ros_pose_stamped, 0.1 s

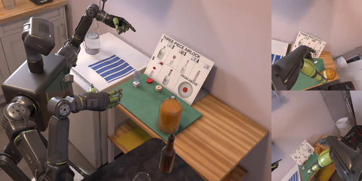R 365 -58 496, -7 95 -32, 100 7 -1, 96, tips 15 -12 123, 21 106 124, 4 106 125, -13 107 122, -28 104 102. L 270 519 426, 78 -53 -33, -48 -84 23, 72, tips 15 12 123, 15 -105 124, 6 -44 77, -10 -40 68, -22 -39 63. Base. Camera 695 -887 1266, -18 73 -66, 96 29 5
right_pose: {position: {x: 0.3655, y: -0.0576, z: 0.4956}, orientation: {x: -0.556, y: -0.591, z: -0.396, w: 0.430}}
right_gripper: {position: 0.0960}
right_thumb: {thumb_x: 0.0150, thumb_y: -0.0120, thumb_z: 0.1231}
right_index: {index_x: 0.0211, index_y: 0.1056, index_z: 0.1242}
right_middle: {middle_x: 0.0039, middle_y: 0.1062, middle_z: 0.1253}
right_ring: {ring_x: -0.0125, ring_y: 0.1067, ring_z: 0.1216}
right_little: {little_x: -0.0282, little_y: 0.1044, little_z: 0.1022}
left_pose: {position: {x: 0.2698, y: 0.5189, z: 0.4258}, orientation: {x: 0.803, y: -0.146, z: 0.527, w: 0.237}}
left_gripper: {position: 0.0718}
left_thumb: {thumb_x: 0.0152, thumb_y: 0.0123, thumb_z: 0.1230}
left_index: {index_x: 0.0152, index_y: -0.1054, index_z: 0.1237}
left_middle: {middle_x: 0.0060, middle_y: -0.0437, middle_z: 0.0774}
left_ring: {ring_x: -0.0098, ring_y: -0.0399, ring_z: 0.0677}
left_little: {little_x: -0.0218, little_y: -0.0388, little_z: 0.0630}
base: {forward: 0.0000, left: 0.0000, turn_left: 0.000}

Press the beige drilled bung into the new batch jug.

right_pose: {position: {x: 0.3654, y: -0.0575, z: 0.4957}, orientation: {x: -0.555, y: -0.591, z: -0.396, w: 0.430}}
left_pose: {position: {x: 0.2722, y: 0.5217, z: 0.4223}, orientation: {x: 0.805, y: -0.153, z: 0.523, w: 0.233}}
left_gripper: {position: 0.0599}
left_thumb: {thumb_x: 0.0152, thumb_y: 0.0003, thumb_z: 0.1250}
left_index: {index_x: 0.0152, index_y: -0.0884, index_z: 0.1257}
left_middle: {middle_x: 0.0060, middle_y: -0.0438, middle_z: 0.0745}
left_ring: {ring_x: -0.0098, ring_y: -0.0399, ring_z: 0.0664}
left_little: {little_x: -0.0209, little_y: -0.0386, little_z: 0.0599}
